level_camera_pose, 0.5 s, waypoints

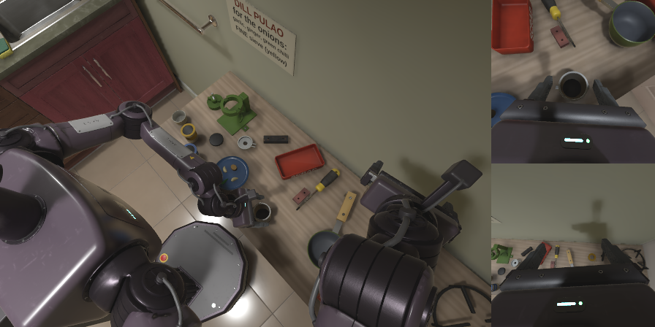R 225 472 141, 46 71 54, 76 0 -65, 110. L -47 881 201, 59 81 7, 13 0 -99, 80. Base. Camera 952, -10 92 39, 99 11 0
R556618285546571554576500435110 L488720300559581507513500401080 B500500500

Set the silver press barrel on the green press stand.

L488726300559581507513500401080
